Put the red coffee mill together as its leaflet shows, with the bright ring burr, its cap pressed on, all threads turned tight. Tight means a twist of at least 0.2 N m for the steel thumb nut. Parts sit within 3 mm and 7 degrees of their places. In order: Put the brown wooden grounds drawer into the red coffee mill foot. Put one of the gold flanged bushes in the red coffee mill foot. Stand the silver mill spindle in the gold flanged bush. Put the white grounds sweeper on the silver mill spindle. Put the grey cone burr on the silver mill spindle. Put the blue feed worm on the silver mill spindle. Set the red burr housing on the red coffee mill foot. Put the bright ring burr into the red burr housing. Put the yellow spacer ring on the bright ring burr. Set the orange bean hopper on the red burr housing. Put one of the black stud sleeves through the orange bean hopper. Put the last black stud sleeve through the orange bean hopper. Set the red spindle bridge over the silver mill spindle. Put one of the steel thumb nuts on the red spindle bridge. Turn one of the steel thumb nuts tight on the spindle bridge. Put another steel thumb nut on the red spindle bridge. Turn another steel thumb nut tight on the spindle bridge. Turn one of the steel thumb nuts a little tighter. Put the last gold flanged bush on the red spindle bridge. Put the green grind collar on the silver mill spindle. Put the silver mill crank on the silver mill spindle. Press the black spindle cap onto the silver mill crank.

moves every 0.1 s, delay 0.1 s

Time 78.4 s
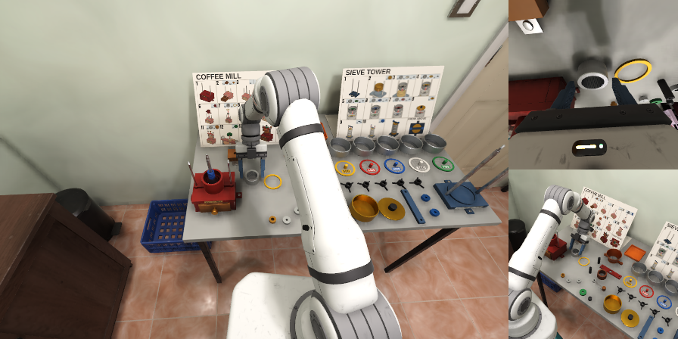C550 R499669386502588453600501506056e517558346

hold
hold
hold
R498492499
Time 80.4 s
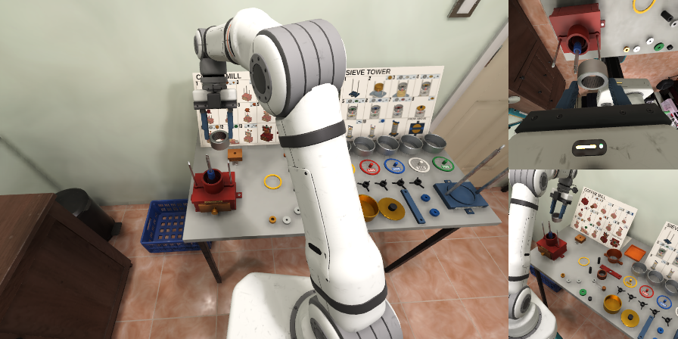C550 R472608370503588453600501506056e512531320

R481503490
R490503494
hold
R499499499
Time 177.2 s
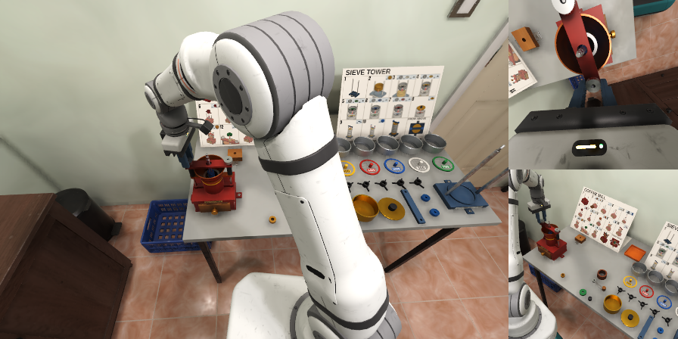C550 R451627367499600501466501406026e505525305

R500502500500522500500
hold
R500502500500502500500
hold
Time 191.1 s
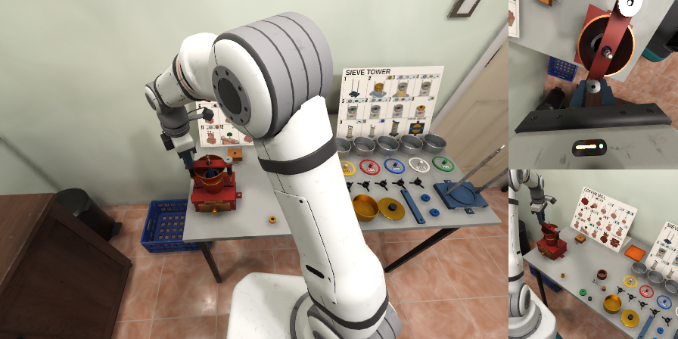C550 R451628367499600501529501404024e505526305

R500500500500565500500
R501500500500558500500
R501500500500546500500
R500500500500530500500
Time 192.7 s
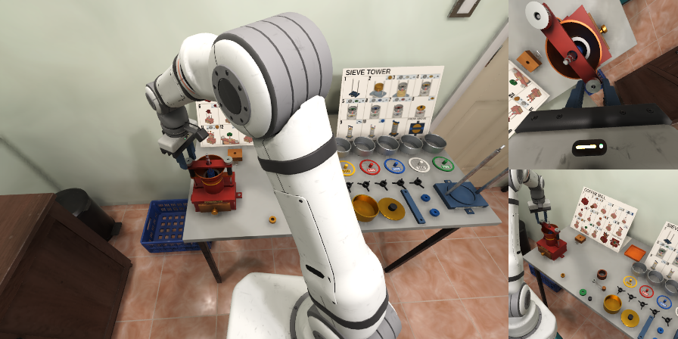C550 R451628367499600501482500402033e505526305

R500499500500437500500
R501500500500435500500
R501500500500435500500
R500500500500436500500
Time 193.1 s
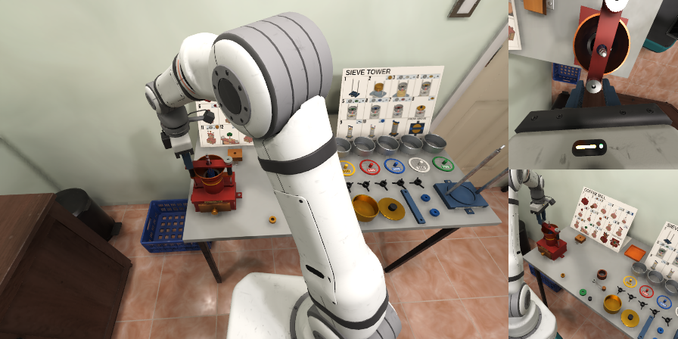C550 R451628367499600501565501424033e505526305

R500500500500436500500
R500500499500435500500
R500500499500435500500
R500499500500435500500
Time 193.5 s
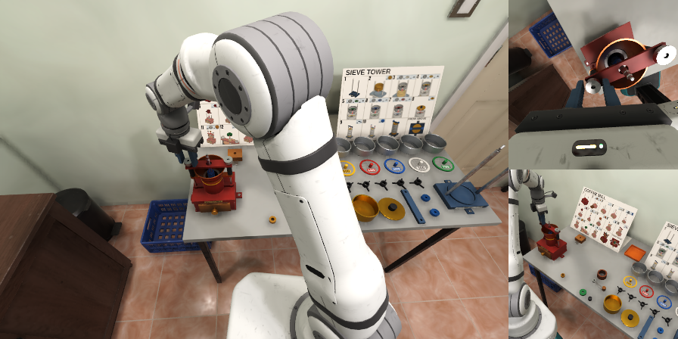C550 R451628367499600501600501492033e505526305

R500499500500435500500
R500500500500435500500
R500500500500435500500
R500500500500436500500
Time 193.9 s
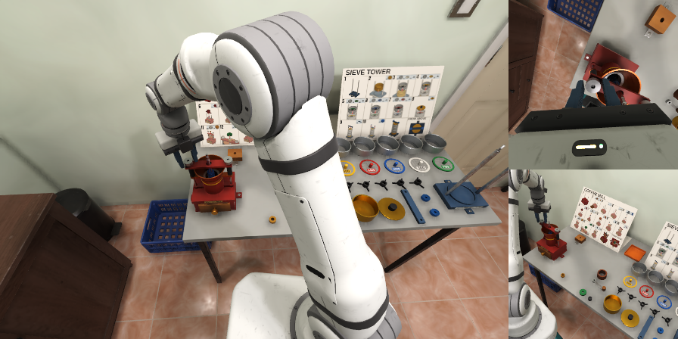C550 R451628367499600501568500573033e505526305

R500499500500436500500
R500499500500435500500
R500500500500435500500
R500500500500435500500
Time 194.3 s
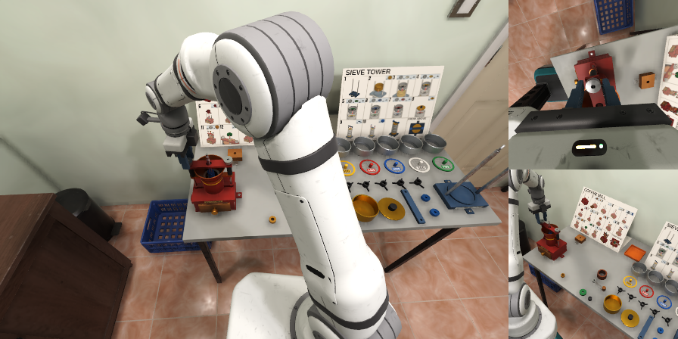C550 R451628367499600500475499597033e505526305

R500500500500435500500
R500499500501435500500
R500500500501436500500
R500500500500436500500
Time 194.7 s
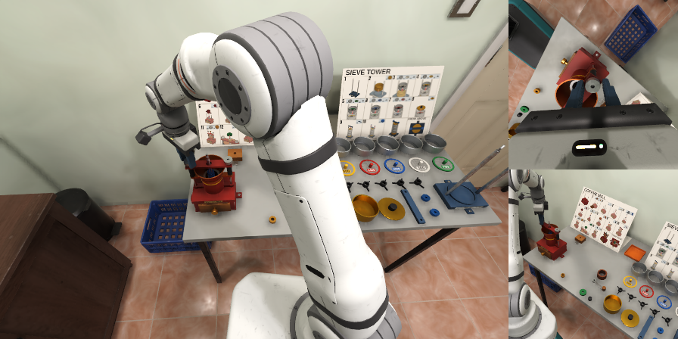C550 R451627367499600501409499541033e505526305

R500500500500435500500
R500500500500437500500
R501499499500448500500
R500499500500461500482
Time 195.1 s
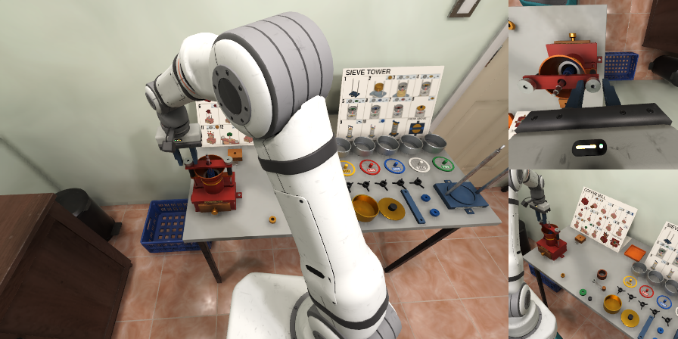C550 R451627367499600501405500470033e505526305

R500500500500478500500
hold
hold
hold
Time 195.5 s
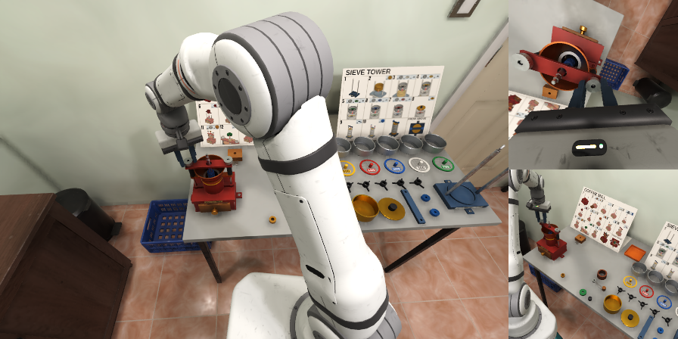C550 R451627367499600501412500452026e505526305

hold
R500500500500502500500
R500500500500513500500
R500500500500526500500
R500500500500543500500
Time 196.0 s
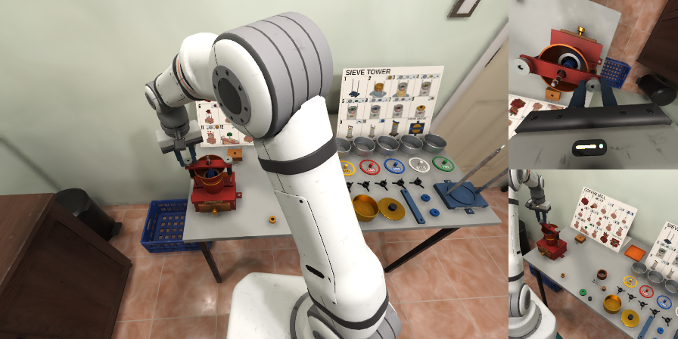C550 R451627367499600501405500468026e505526305

R500500500500556500500
R500500500500563500500
R500500500500565500500
R500500500500565500500
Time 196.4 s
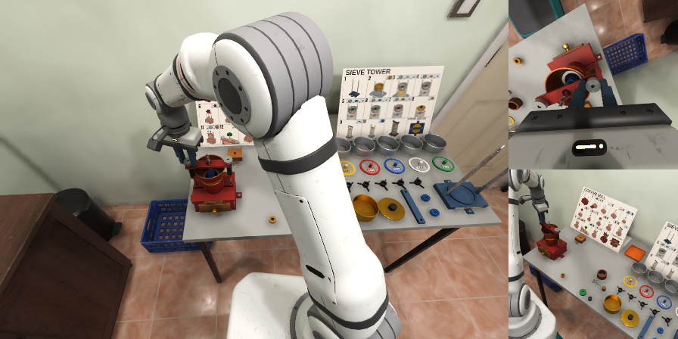C550 R451627367499600501412499547026e505526305

R500500500500565500500
R500500500500565500500
R500500500500565500500
R499500500500565500500
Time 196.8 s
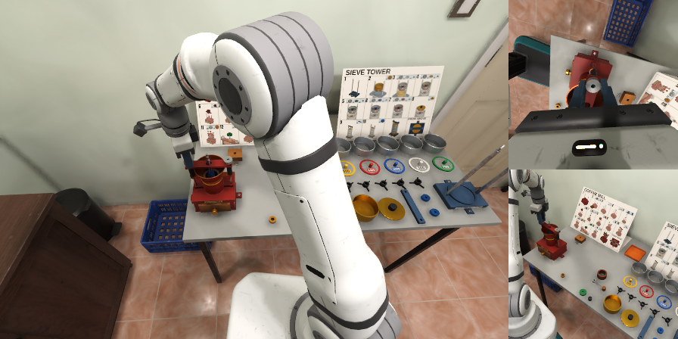C550 R451627367499600501482499598026e505526305

R499500500500565500500
R499500500500565500500
R499500500500564500500
R499500501500564500500
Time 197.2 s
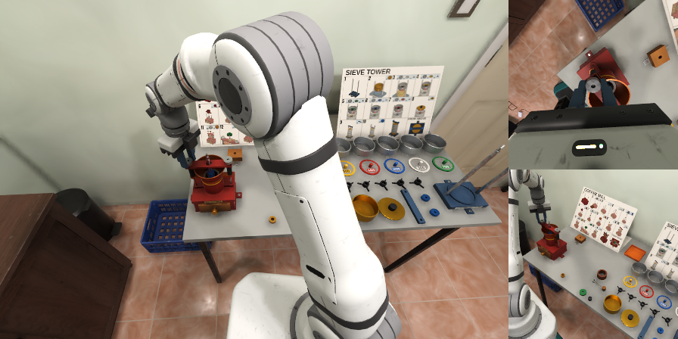C550 R451628367499600501565500576026e505526305

R499500501500565500500
R500500501500565500500
R500500501500565500500
R500500501500565500500
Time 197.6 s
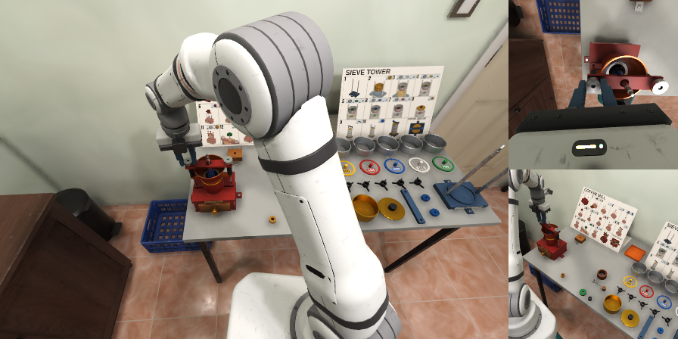C550 R451628367499600501600501496026e505526305

R500500501500565500500
R500500501500565500500
R500500501500565500500
R501500501500565500500
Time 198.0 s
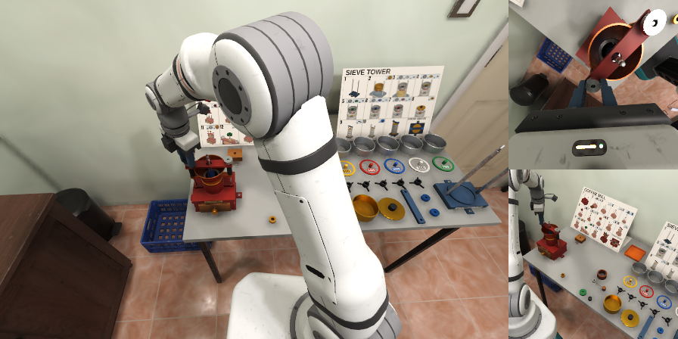C550 R451628367499600501550501413026e505526305

R501500501500564500500
R501500501500564500500
R501500500500563500500
R501500500500553500500
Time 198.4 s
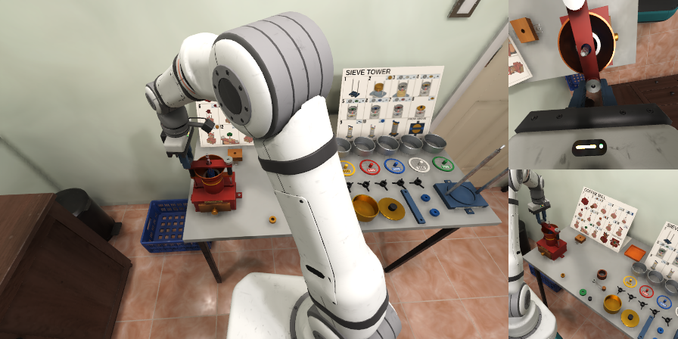C550 R451628367499600501475501403026e505526305

R501500500500539500500
R501500500500521500500
R501500500500508500500
hold
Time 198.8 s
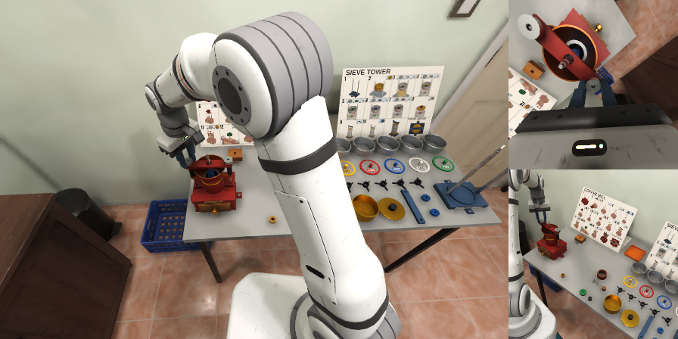C550 R451628367499600501442500419026e505526305

hold
R501500500500500500510
R501500500500500500507
hold
hold
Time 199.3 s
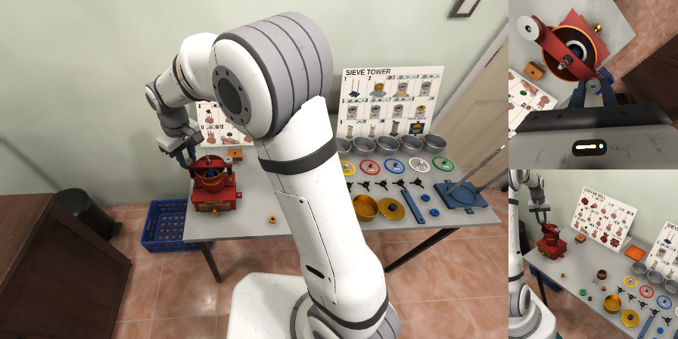C550 R451628367499600501442500419033e505526305

R500500500500498500500
R499500500500488500500
R500500500500474500500
R500499500500457500500
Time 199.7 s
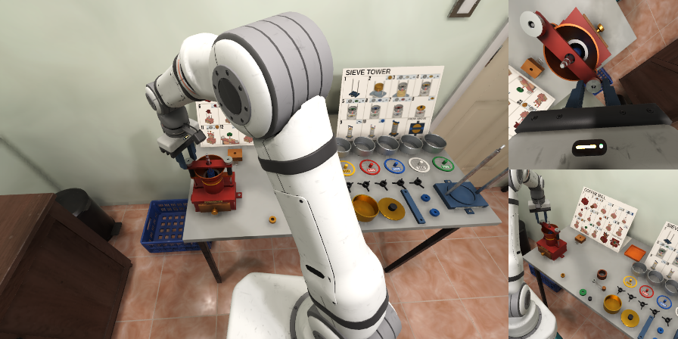C550 R451628367499600501456501410033e505526305

R500499500500445500500
R500499500500439500500
R500500499500438500500
R500500499500437500500
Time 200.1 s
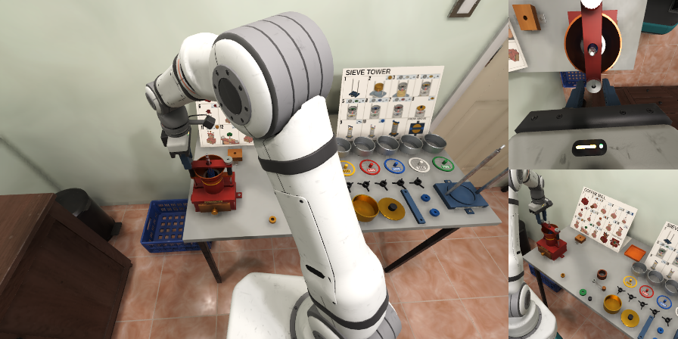C550 R451628367499600501544501410033e505526305

R500500500500437500500
R500500500500437500500
R500500500500437500500
R500499500500437500500
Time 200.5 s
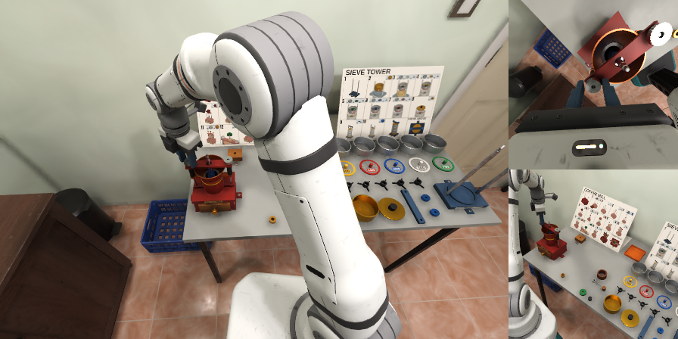C550 R451628367499600501597501476033e505526305

R500499500500437500500
R500500500500437500500
R500500500500437500500
R500500500500437500500
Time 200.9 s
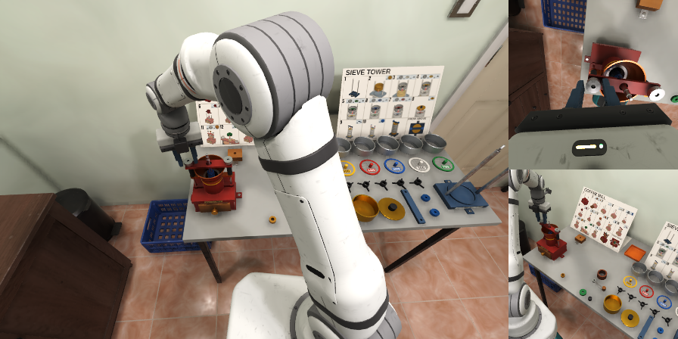C550 R451628367499600500581501559033e505526305

R500500500500437500500
R501500500500437500500
R500500500500437500500
R500499500501437500500
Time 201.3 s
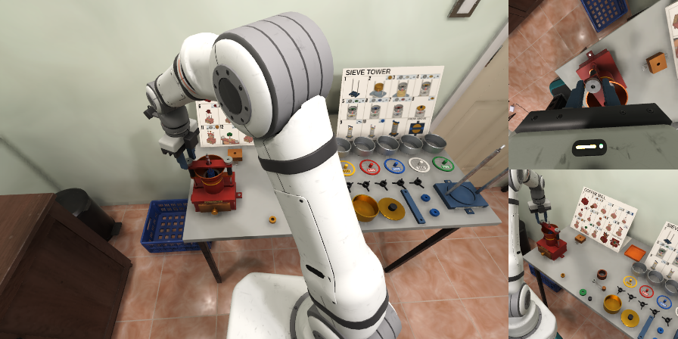C550 R451628367499600500518500598033e505526305

R500499500501437500500
R500499499500437500500
R500500500500437500500
R500500500500437500500
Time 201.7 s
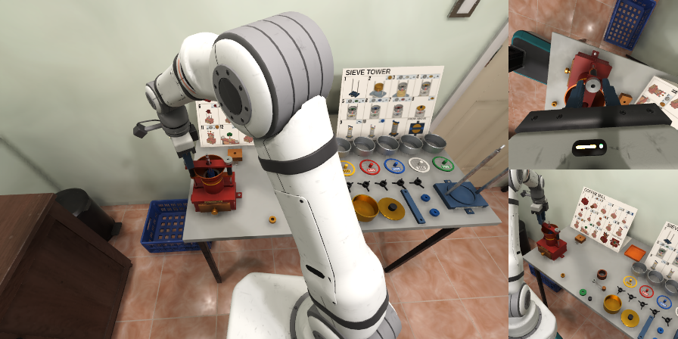C550 R451627367499600500436499577033e505526305

R501500500501437500500
R500500500500437500500
R500500500500439500500
R500500500500449500500
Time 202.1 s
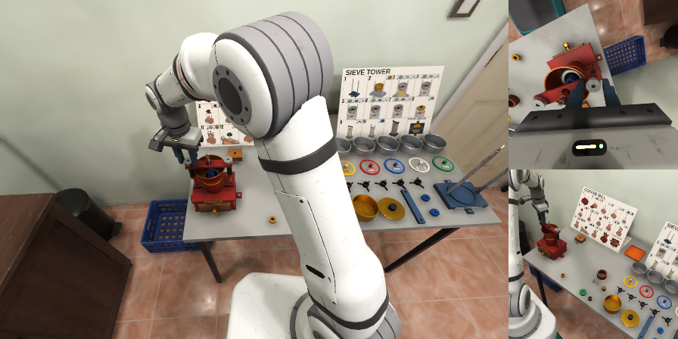C550 R451628367499600501400499492033e505526305

R500499500500463500482
R500499500500479500500
R500500500
hold
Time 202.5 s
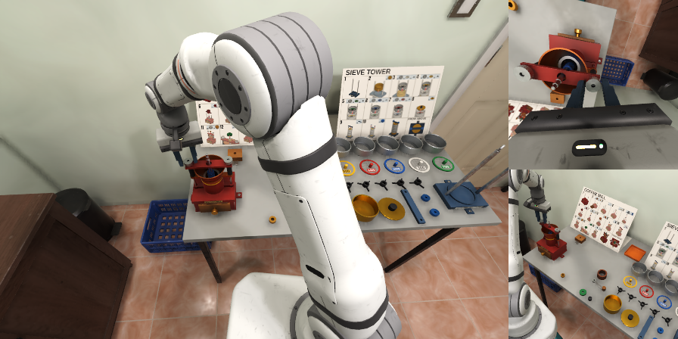C550 R451627367499600501406500466026e505526305

hold
hold
R500500499500502500500
R500500499500512500500
R500500499500525500500
